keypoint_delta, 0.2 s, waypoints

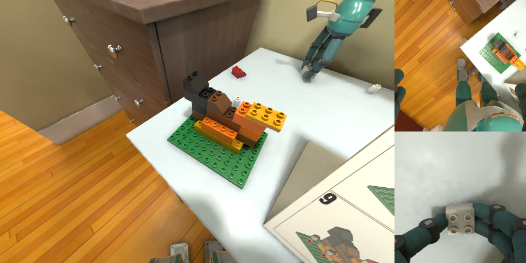R 331 202 373, 0 100 -1, 39 1 92, 25, tips 0 -21 144, 12 21 146, -12 21 146. L -147 -164 159, 0 100 0, 100 0 7, 126, tips 0 75 145, 12 -74 147, -12 -74 147. Base. Head -4 54. Camera 225, 0 81 59, 100 0 0

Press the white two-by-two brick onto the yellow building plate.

R500495499505500513493500487t500528486i500477491m500477491 L500500500 E499500
